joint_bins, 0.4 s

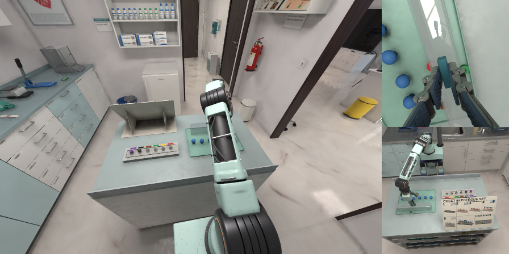R joints 1 65 -28 49 27 71 -113, 686 -144 965, 0 0 -100, 100 -1 0, 14. Torso joints 430. Base. Camera 2 122 1572, 72 -11 -68, -16 -99 0

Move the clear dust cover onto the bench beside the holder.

128 124 128 128 127 132 128 0 128 128 128 128
